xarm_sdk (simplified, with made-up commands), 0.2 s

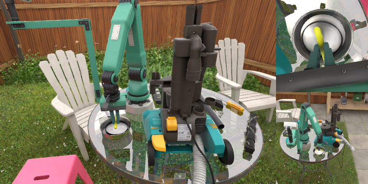R 197 -157 62, -2 2 -100, -16 -99 -1, 10. Camera 826 -182 502, -88 19 -43, 23 97 -4
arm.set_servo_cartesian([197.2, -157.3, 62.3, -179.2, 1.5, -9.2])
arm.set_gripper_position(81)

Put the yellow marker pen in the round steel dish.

arm.set_servo_cartesian([195.2, -157.2, 34.3, -179.2, 1.4, -9.8])
arm.set_gripper_position(50)
